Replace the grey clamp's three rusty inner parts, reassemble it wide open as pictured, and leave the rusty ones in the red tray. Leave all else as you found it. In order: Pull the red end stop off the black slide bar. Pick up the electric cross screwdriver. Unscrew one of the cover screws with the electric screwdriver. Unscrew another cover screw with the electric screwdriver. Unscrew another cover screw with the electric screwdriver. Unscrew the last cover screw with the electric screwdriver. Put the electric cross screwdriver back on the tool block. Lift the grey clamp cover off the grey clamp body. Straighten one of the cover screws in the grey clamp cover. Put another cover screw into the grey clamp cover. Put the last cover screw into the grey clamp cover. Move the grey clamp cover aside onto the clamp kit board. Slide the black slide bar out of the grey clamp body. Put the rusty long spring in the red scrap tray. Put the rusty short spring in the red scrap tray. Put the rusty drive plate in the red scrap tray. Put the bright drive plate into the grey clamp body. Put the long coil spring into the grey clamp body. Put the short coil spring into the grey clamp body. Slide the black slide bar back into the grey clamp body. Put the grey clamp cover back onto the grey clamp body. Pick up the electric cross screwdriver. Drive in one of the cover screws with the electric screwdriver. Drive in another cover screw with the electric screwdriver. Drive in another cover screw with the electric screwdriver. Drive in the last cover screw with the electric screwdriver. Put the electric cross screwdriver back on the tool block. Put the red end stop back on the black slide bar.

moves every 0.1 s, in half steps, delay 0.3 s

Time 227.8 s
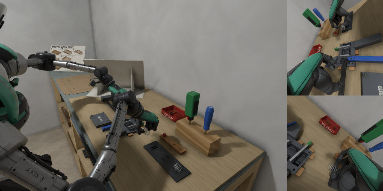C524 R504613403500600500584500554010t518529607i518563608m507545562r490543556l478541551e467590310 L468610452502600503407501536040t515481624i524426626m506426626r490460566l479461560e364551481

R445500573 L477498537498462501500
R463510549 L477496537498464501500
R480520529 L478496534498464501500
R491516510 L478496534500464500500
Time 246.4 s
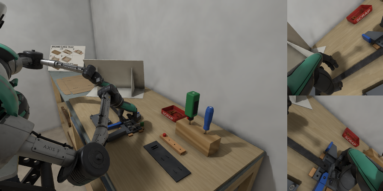C524 R482620433500600500584500554006t517531607i518562608m506543574r490540566l478539560e462591337 L452611479500600500415500447040t515481624i524426626m506426626r490460566l479461560e347549482

R499504498
R500504500
R500504500
hold
Ri500501500
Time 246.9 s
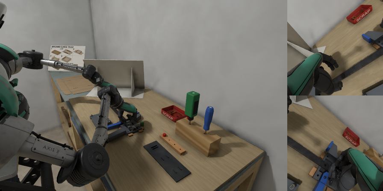C524 R482620433500600500584500554006t517531607i518562608m506543574r490540566l478539560e462592337 L452611479500600500415500447040t515481624i524426626m506426626r490460566l479461560e347549482

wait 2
R505488491
R510476483t500497499i499504500
R520476471t500494500i499507500
R525486463
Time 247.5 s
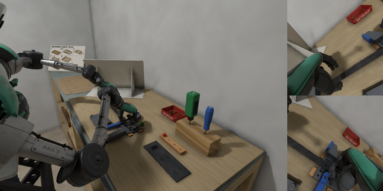C524 R482621433500600500584500554006t517532607i518562607m506543574r490540566l478539560e462592337 L452611479500600500415500447040t515481624i524426626m506426626r490460566l479461560e347549482

R527496457i500503500
R523498463
R514500478
hold
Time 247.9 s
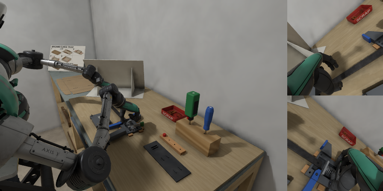C524 R486617428500600500584500554014t517527606i517568608m506543574r490540566l478539560e464591332 L452611479500600500415500447040t515481624i524426626m506426626r490460566l479461560e347549482

hold
hold
Rt500499501i499501502m500500501
Rt500494509i499508511m499501512r500500503l501500501
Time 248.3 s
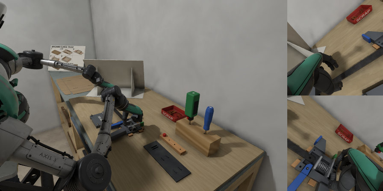C524 R489617423500600500584500554015t518526607i517569608m506543574r490540566l478539560e465592327 L452611479500600500415500447040t515481624i524426626m506426626r490460566l479461560e347549482

Rt500481516i500522517m498512532r499501525l502497513
Rt499470515i503529513m498541546r496527551l499509538
Rt500471507i504523505m499554537r496552550l493541546
Rt498481500i502514499m500543516r498562526l492565527
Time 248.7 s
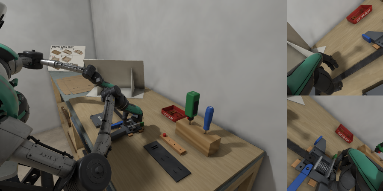C524 R489617423500600500584500554018t518524610i516572612m506543578r490540567l479539560e465592327 L452611479500600500415500447040t515481624i524426626m506426626r490460566l479461560e347549482

R500502500t499490498i503506499m500526502l494552504
Rt498494498i502502499m500512499l499526493
Ri502503499r501506499l500509496
Rt499500500i501503499l501503498
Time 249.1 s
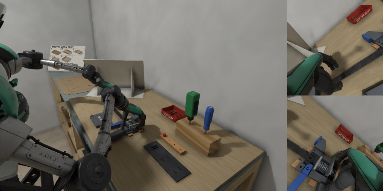C524 R489617423500600500584500554093t517491624i519604625m504594626r486588624l473577610e465592327 L451611479500600500415500447040t515481624i524426626m506426626r490460566l479461560e347549482

Ri501504499r500502500l500501499
Rt500502501i500503499l500501500
R502496499t500509502i499497501m500497500r500497500l500500501 L500502500
R510478493502502499500t500512502i499490502m500491500r500491500l500495503 L500512500
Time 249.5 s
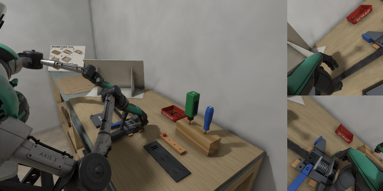C524 R489617423500600500584500554096t515486622i521604625m504606625r488606622l472604603e465592327 L452611479500600500415500447040t515481624i524426626m506426626r490460566l479461560e347549482

R520456487503502497500t500513501i500488501m500488500r500488500l500491505 L500522500
R531432482502500495500t500506501i500493500m500501500r500494500l500496502e526474490 L500530500
R540416476502500495500t500507502i500498500m500500501r500497500l500498501 L500532500
R544406472502500495500t500493499i500499500m500497500r500498500l500498501 L500530500
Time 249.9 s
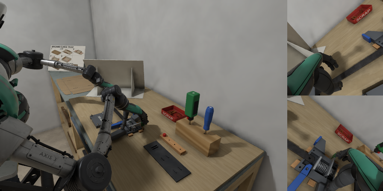C524 R490615422500600500584500554094t515493624i521602626m504602625r488602622l472602604e465591327 L452612479500600500415500447040t515481624i524426626m506426626r490460566l479461560e347550482

R545404473504500494500t500495498i500497500m500496500r500497500 L500524500t500497500i500504500m500503500
R545404473504500494500t500497498m500496499r500497500l500498501 L500514500t500491500i500509500m500509500
R544404472502500495500m500496500 Lt500488500i500513500m500513500
R545404473502500495500t500503500m500497500 Lt500490500i500506500m500506500
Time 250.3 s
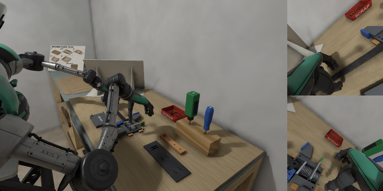C524 R498599418504600502584496553080t515501626i521594626m504597626r488595622l472596607e471585325 L452619479500600500415500447040t515481624i524426626m506426626r490460566l479461560e348552481

R545406473504500494500t500506501i500497500 Lt500496500i499505500m500505500
R552410475504500494500t501520501i500490500m500495500e525452498 Lt500501499m500502499
R563416479504500494500t500501500i500500499m500499500 Lt501492497i499507498m500506497r500500499l500500499
R580438488500500500500t500509500i500497500m500497500 Lt502483494i499511496m500510495r500500497l501500497
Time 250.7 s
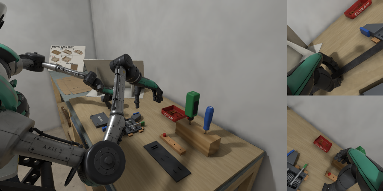C524 R507578412508600505584491553078t515498624i521592626m504592625r488592622l472594608e476578325 L452621479500600500415500447018t515470624i524437626m506436626r490460566l479461560e349552481

R596464499496500506500t500491499i500506500m500502500 Lt502479493i498512495m500511495
R606486507494500507500t500494499m500502500 Lt502479492i498512495m499511495r500500497l501499497
R609502513494500507500 L499498498i498512496r500500497l501500497
R607512514494502507500 L505498491m499511496r500500497l500500498
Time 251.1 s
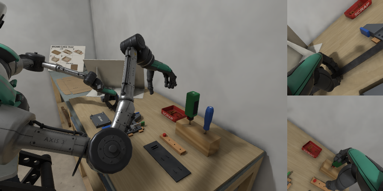C524 R521561408510599506584488553066t515508625i521588625m504590625r488592622l472594608e481568325 L452621479500600500415500447014t515468623i524439625m506438625r490460565l479461558e349552481

R601512514494502507500 L510498483r500500497l500500498
R580510513495500504500 L514498476
R557508510498500501500 L514498478t502482494i498511496m500509496r500499497l500499498
R530506504 L514498478t502483495i498510497
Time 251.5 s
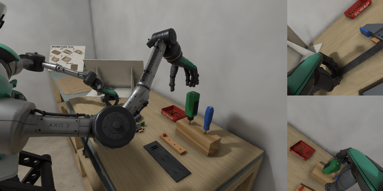C524 R543561409503600502584496554074t515502624i521591625m504591625r488592622l472594608e483557334 L452621478500600500415500447013t515467623i524439625m506439625r490460561l479461555e349552481

L513498479t502485495i499509497m500507497
L512498477t502486496i499508498r499499499l500499499
R500500500500500500500 L514500476t502487497i499507498m500506498r499499499
R500500500 L514500478t501488497l500499499e520498500
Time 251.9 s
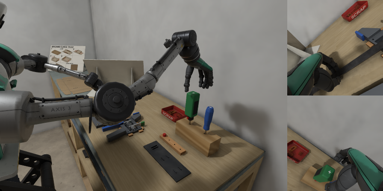C524 R555562411500600500584500554074t515502624i521591625m504592625r488592622l472594608e482548341 L455621474500600500415500447014t515468623i523439625m506439625r490459558l479460552e352554481

L514500478t501489497i499506498m500505498r500499499l500499499
L513500479t501490497m499504498
L514500476t501492497i499505498r500499499
L514500476t501492498m500503499
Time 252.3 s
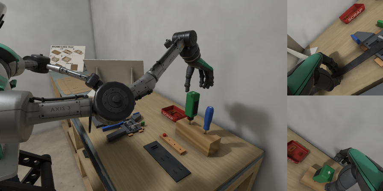C524 R556562411500600500584500554074t515502624i521591625m504592625r488592622l472594608e482548342 L458621469500600500415500447014t515469624i524439626m507439625r490458557l478459551e356554481

L514498476t502490497m500504498
L515498476t503485496i499507498m500506498
L515498474t503483495i499508498m500507497
L515498474t504482494i499509497m500508497
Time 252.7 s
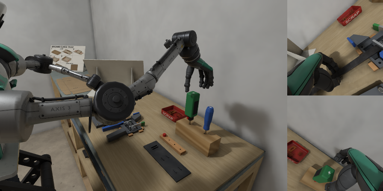C524 R555562411500600500584500554074t515502624i521591625m504592625r488592622l472594608e482548342 L460621465500600500415500447015t514469624i523439625m506439625r490457556l478458551e360555481

L516498473t505483495i499509497
L517498470t505485495i499508497m499507497
L517498470t505486496i499507498m499506498
L516498471t505487496
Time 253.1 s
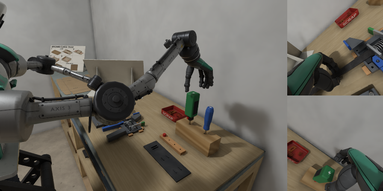C524 R555562411500600500584500554074t515502624i521591625m504592625r488592622l472594608e482548342 L463621461500600501416500446014t513468624i523439625m507439625r490457556l478458551e364556480

L515498474m500505498
L516500473t504488497i499507498
L515500474i499506498
L510498483e514496498
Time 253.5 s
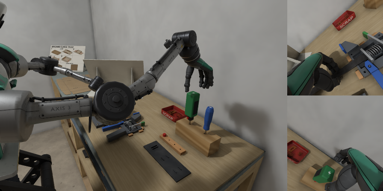C524 R555562411500600500584500554074t515502624i521591625m504592625r488592622l472594608e482548342 L466621457500600501415500447014t514469624i523439625m506439625r490457556l478458551e368557479

L504498489t503489497
Lm500505498
Lt504489497
hold
